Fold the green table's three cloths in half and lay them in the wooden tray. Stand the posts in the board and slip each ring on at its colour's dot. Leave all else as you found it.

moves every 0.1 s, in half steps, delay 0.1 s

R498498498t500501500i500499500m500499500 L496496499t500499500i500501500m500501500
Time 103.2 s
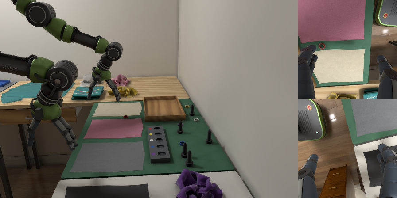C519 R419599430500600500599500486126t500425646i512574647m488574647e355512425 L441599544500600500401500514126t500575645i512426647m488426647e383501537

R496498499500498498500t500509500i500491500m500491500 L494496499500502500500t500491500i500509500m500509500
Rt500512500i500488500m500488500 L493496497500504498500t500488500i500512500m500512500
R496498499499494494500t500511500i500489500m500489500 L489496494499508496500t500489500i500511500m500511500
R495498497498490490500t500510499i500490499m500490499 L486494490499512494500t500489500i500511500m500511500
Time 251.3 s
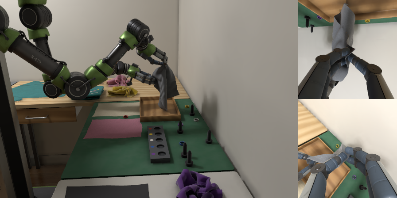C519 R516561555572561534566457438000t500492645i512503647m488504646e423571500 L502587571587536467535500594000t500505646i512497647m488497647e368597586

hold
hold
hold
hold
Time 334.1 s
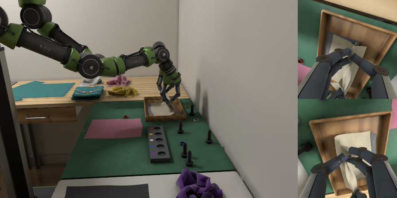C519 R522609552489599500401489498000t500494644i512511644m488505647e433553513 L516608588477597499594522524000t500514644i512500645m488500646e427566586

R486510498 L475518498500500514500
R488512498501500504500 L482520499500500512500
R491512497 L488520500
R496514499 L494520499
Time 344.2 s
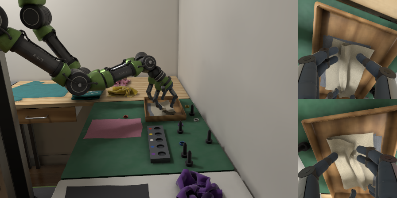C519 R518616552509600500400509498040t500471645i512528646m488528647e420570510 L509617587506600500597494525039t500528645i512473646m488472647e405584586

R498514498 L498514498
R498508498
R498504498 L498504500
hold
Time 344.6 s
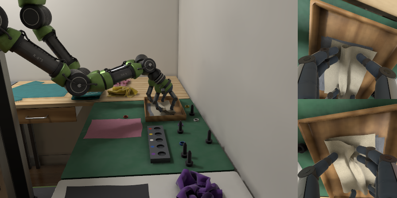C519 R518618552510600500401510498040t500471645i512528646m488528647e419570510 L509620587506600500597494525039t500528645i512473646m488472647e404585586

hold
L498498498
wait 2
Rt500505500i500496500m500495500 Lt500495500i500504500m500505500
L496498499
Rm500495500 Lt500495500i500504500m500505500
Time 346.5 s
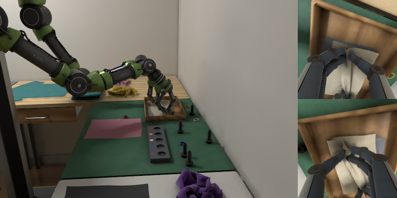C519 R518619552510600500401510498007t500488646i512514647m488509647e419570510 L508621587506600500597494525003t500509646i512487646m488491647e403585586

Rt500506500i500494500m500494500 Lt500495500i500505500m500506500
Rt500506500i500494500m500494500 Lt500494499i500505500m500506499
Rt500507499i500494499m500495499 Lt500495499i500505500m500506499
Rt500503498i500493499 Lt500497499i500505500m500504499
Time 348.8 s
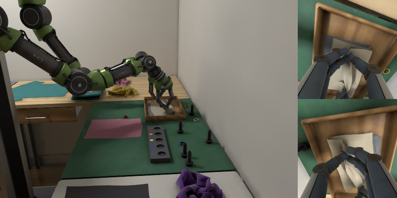C519 R518614552509600500400509498000t500493646i512506647m488504648e420570510 L509615587505600500597495525000t500505647i512495647m488495648e405584586

R496476499500500502500 L502468500
R494472499 L504462499500500502500
R494470499 L504458499
R494468499500500502500 L506456499
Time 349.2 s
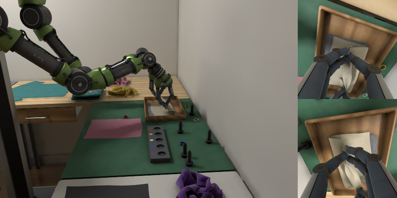C519 R517611552508600500400508498000t500493646i512506647m488504648e420569510 L510610587505600500597495525000t500505647i512495647m488495648e407583586

R492466499 L506454499
R491466497500500502500 L506454499500500502500
R491466497500500502500 L506454499
R491466497500500502500 L506454499
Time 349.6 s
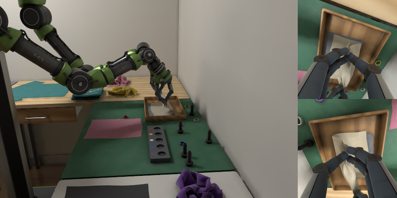C519 R516606552507600500400507498000t500493646i512506647m488504648e420569510 L511603587504600500597496525000t500505647i512495647m488495648e410581585

R492468499 L506456499
R494472499500500502500 L504462499
R494480499 L502470500
R496486499 L500480498500500502500
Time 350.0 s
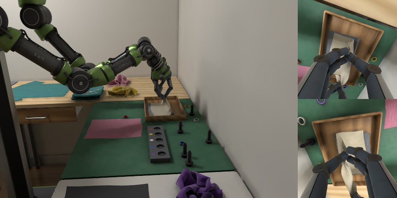C519 R515601552506600501400506498000t500493646i512506647m488504648e421568511 L512597587504600500597496525000t500505647i512495647m488495648e414578585

hold
hold
hold
hold
R498500498500500502500 L498500498
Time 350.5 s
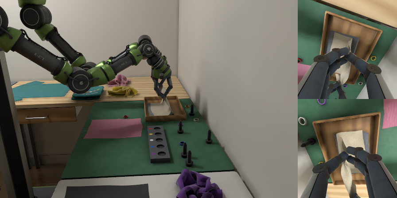C519 R515600552505600501400505498000t500493646i512506647m488504648e421568511 L512595587503600500597497525000t500505647i512495647m488495648e415577585

R497502496 L498504498500500502500
R495504495499500504500 L496512499499500506500
R495508493499500506500 L496520499499500508500
R495512493499500508500 L494528499500500510500
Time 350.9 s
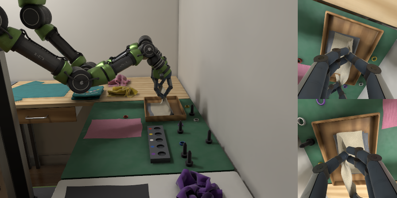C519 R515601552504600500400504498000t500493646i512506647m488504648e421568511 L512596587501600500597499525000t500505647i512495647m488495648e415577585

R495514491500500510500 L494532499500500512500
R495514491500500512500 L491534497500500514500
R493514491500500512500 L490532498500500516500
R487514492500500510500 L483530496498500516500
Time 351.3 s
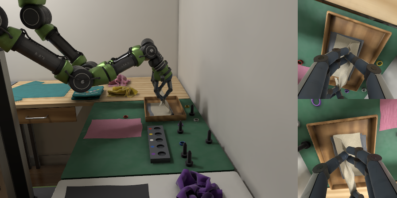C519 R514603551498600500400498498000t500493646i512506647m488504648e423567511 L511602587494600500597506525000t500505647i512495647m488495648e416576585

R481512493500500510500 L479526497498500516500
R477512493499500508500i500489495 L475524498498500516500
R475510494499500508500 L471522496500500516500
R473510494499500508500 L469520497500500516500
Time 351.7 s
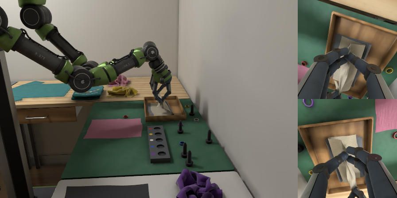C519 R511606550492600499400492498000t500493646i512506647m488504648e423566510 L508607586484599499596516524000t500505647i512495647m488495648e417575585

R471508494500500510500 L469520497500500516500
R473508494 L469520499498500516500
R477510493501500508500 L473520498498500514500
R483514494501500506500 L478520499500500512500
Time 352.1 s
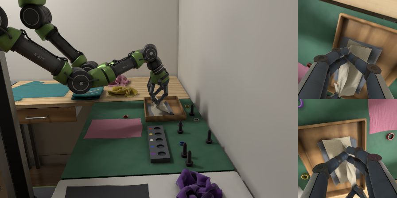C519 R507608549487599499401487498000t500493646i512506647m488504648e421569509 L502611586474597499594525524000t500505647i512495647m488495648e417576585

R489514496 L484520498
R495516497 L492520499
R502516498 L498520498500500500500
R508516499500500498500 L502516500501500494500
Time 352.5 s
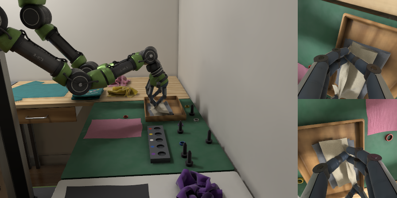C519 R506611549485599500401485498000t500494646i512506647m488504648e421569509 L501614586471596499593528524000t500505647i512495647m488495648e416576585

R512514498499500494500 L506512501500500490500
R514512498 L508510501502500486500
R516512498501500492500 L510508500502500486500
R518512499501500492500 L510508500502500486500
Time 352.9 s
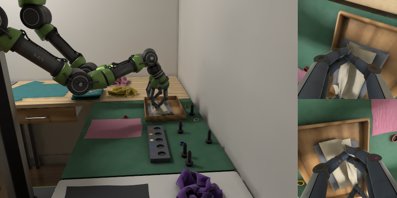C519 R508613549487599499401487498000t500494646i512506647m488504648e421569509 L502616586476597499594523524000t500505647i512495647m488495648e415577585

R518512499501502492500 L512506500502500484500
R516512498501502492500 L510506500502500484500
R516512498500500490500 L510506500501500482500
R514514498500500490500 L508508501501500482500
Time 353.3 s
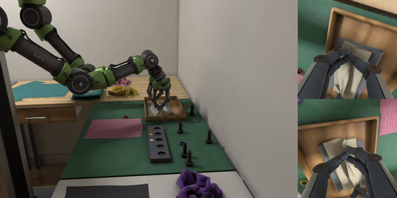C519 R511615549491600500400491499000t500494646i512506647m488504648e421569509 L504617586485599500596515524000t500505647i512495647m488495648e412579585

R512516498500500490500 L506508501501500482500
R512516498500500490500 L506508501501500482500
R510516498500500490500 L504508499500500484500
R508516499500500490500 L504508499500500486500
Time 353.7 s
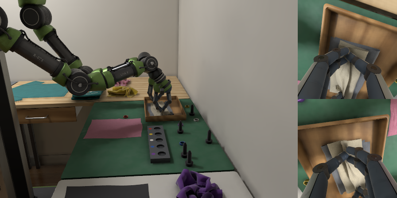C519 R513618549497600500400497498000t500494646i512506647m488504648e421569509 L506619586495600500597505524000t500505647i512495647m488495648e408582585

R506514499 L502508500500500490500
R504512497499500494500 L502508500501500492500
R504510497499500496500t500516492
L500504500
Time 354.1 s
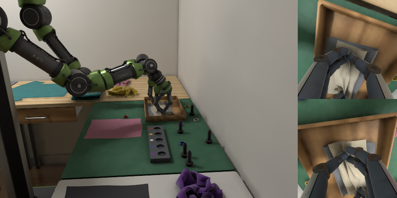C519 R514620549501600500400501498000t500494646i512506647m488504647e420570509 L507621586501600500597499524000t500505647i512495647m488495648e405584585

R500506498
R499502496500500498500 L498504500
hold
hold
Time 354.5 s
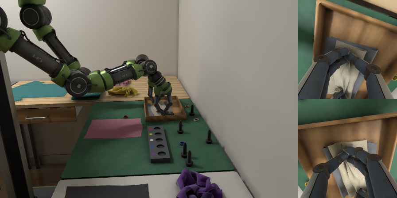C519 R515621549502600500400502498000t500494646i512506647m488504647e419571508 L507621586501600500597499524000t500505646i512495647m488495648e405584585

hold
R500498498 L498502500
R500496498 L498498500
R500492498 L498494500
R498488498 L498490500
R498482498500500502500 L498484500
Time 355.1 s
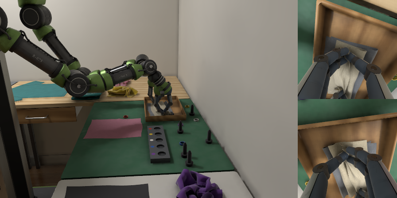C519 R515621549502600500400502498000t500494646i512506647m488504647e419571508 L507620586501600500597499524000t500505647i512495647m488495648e405584585

R497476496 L500476500
R497470496 L500468500
R495464497 L500462500
R493460497 L500458500
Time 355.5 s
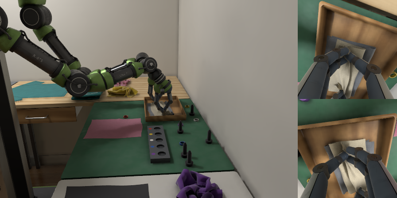C519 R515618549501600500400501498000t500494646i512506647m488504647e420570508 L507618586501600500597499524000t500505647i512495647m488495648e406584585

R494454499 L500454500
R494450499 L500450500
R494446499 L500444500
R491444497 L500442500500500498500
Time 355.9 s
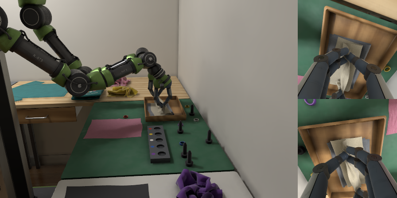C519 R514611549501600500400501498000t500494646i512506647m488504647e420570509 L507611586501600500597499524000t500505647i512495647m488495648e408582585

R491444497500500498500 L502438500
R490442498 L500440500
R490442498 L500440500502500498500
R488442498500500498500 L496440499
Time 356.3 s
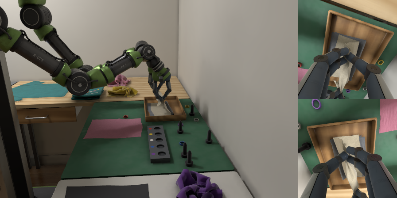C519 R513601549502600500400502498000t500494646i512506647m488504647e421569509 L508600586502600500597498524000t500505647i512495647m488495648e411580585

R486442498499500496500 L494440499502500498500
R482444499 L490440500499500496500
R478444499 L486442500
R476444500501502496500 L482442501499500496500
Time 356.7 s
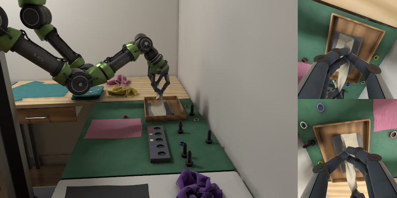C519 R511592549504600500400504498000t500494646i512506647m488504647e420569510 L507591586504600500597496524000t500505647i512495647m488495648e413579585

R476444500 L480444501
R474446500499500496500 L478444501501500496500
R472446500499500496500 L476444502
R470448503 L474446502501498496500
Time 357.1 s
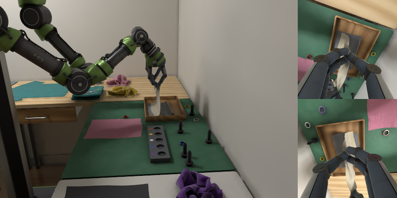C519 R507583549506600500400506499000t500494646i512506647m488504647e420569511 L504582587506600500597494524000t500505646i512495647m488495648e414578585

R466452503500500498500 L470450505
R465456507500500498500 L467456507500498498500
R461460510 L463460512500498498500
R456466515500500498500 L458466516500498498500
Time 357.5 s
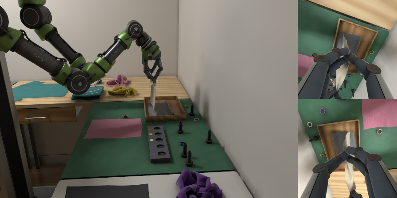C519 R502575550508600500400508499000t500494646i512506647m488504647e418569513 L500574588508600501597492525000t500505646i512495647m488495648e414578585

R452472517500500498500 L454470519500498498500
R450476520 L451474522500496498500
R448480520500500498500 L449478522500496498500
R450484520 L448484520500496498500
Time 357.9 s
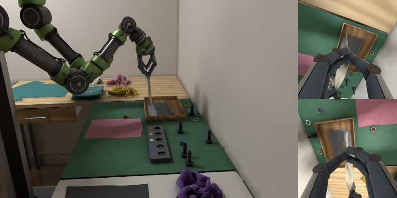C519 R495571553509600500400509498000t500494646i512506647m488504647e415571515 L493569591509600500596491526000t500505646i512495647m488495648e412579587

R450490520 L450490518
R450494518 L450496518500496500500
R450502516500500500500 L450500518
R450506516 L450506516
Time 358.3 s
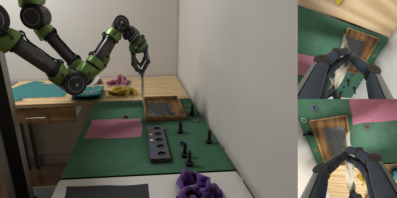C519 R488569556510600500400510499000t500494646i512506647m488504647e413572517 L486568594510599500595490528000t500505646i512495647m488495648e409581588

R449512514 L450510516500498500500
R449512514 L449512514
R449514512 L449512514500498500500
R451514511 L451512513
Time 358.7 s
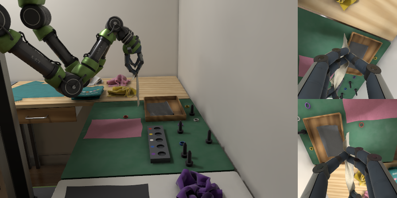C519 R479571560510600500400510498000t500494646i512506647m488504647e406576518 L477570597511599500595490529000t500505646i512495647m488495648e402586590

R457512511 L455512513500496502500
R463512510 L463512510
R469508507 L469508507
R476506504 L477506506
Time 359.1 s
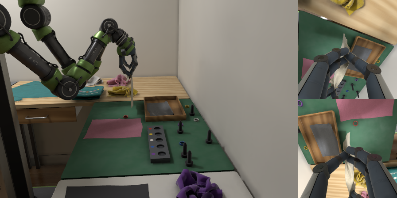C519 R473573562510600500400510498000t500494646i512506647m488504647e403578518 L471572599510599500595490531000t500505646i512495647m488495648e398588590

R482504503 L484502502
L490502502
hold
hold
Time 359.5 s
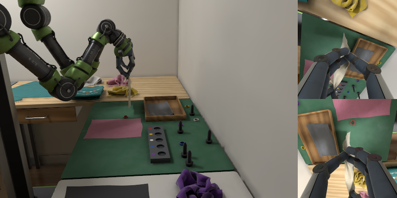C519 R470574563510600500400510498000t500494646i512506647m488504647e401579518 L468573600510600500595491531000t500505646i512495647m488495648e396589590

hold
hold
hold
hold
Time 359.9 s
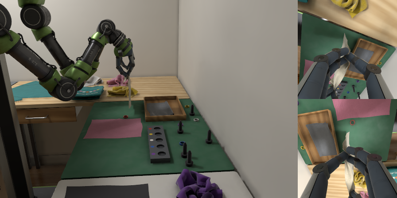C519 R469574563510600500400510498000t500494646i512506647m488504647e401579518 L468573600510600500595491531000t500505646i512495647m488495648e396589590

R497500496 L497500496
R497504494500498500500 L495502497
R497510492500494500500 L491508493
R494514489500492500500 L486514490
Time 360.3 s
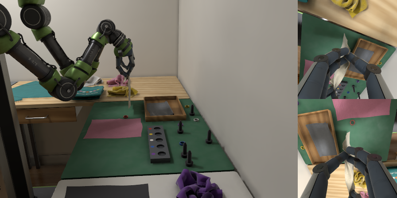C519 R469575562510600500400510498000t500494646i512506647m488504647e401579517 L467573600510600500595491531000t500505646i512495647m488495648e395589590

R492520487500490502500 L482518489500500502500
R490522485500488502500 L480522487
R488524486501488504500 L476524487501500504500
R484522488499490504500 L474522486501500504500
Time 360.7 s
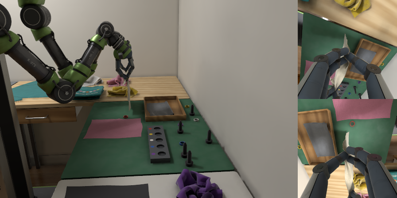C519 R468578561509600501401509492000t500494646i512506647m488504647e399582514 L465576598509600500595491531000t500505646i512495647m488495648e391591589

R476522489499492504500 L470520488501500504500
R470518490499496504500 L466518491501502506500
R464518491499498506500 L462518492501502506500
R463516494499498508500 L461516494499502508500
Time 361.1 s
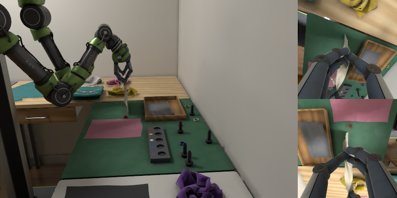C519 R466581559506600501401507488000t500494646i512506647m488504647e397583512 L461580597507600501595493531000t500505646i512495647m488495648e387593589

R461516494499500508500 L461516494499502508500
R461516494499500508500 L461516494499502508500
R460518492499500506500 L461516494499502508500
R462518492499500506500 L461518494
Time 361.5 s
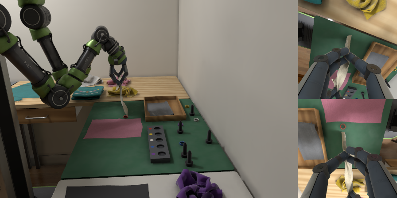C519 R459584559502600500401502487000t500494646i512506647m488504647e394586510 L454583596502600500596498529000t500505646i512495647m488495648e381595588

R463520494499500506500 L463520494499500506500
R465522493499500506500 L465522493499500508500
R465522495 L465522493499502508500
R465522493501500504500 L465524495499502508500
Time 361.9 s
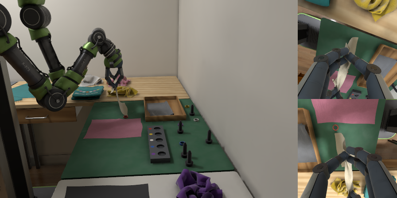C519 R453587558499600500401499487000t500494646i512506647m488504647e391587509 L449586595498600500596501529000t500505646i512495647m488495648e377596588

R465524493501500506500 L465524495499502508500
R465524493499500506500 L465524495499502508500
R465524493499500506500 L465524495499502506500
R465522495499500504500 L465524493499502506500
